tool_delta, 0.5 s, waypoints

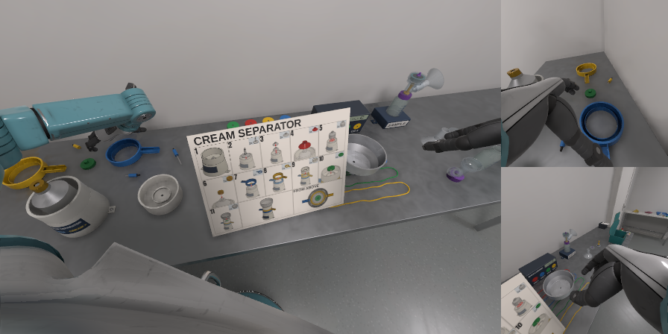R 342 256 250, -26 79 56, 90 0 43, 26, tips 15 19 124, 15 75 126, 7 44 74. L -436 479 479, -25 86 44, 87 0 50, 96, tips 15 31 112, 21 -124 112, 4 -125 114. Base. Head 20 53. Camera 590, 0 80 60, 100 0 0

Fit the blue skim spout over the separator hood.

R500500500500500500499t501500500m500499500 L496481546512511482499t500500499i500500500m500500500 B500500500
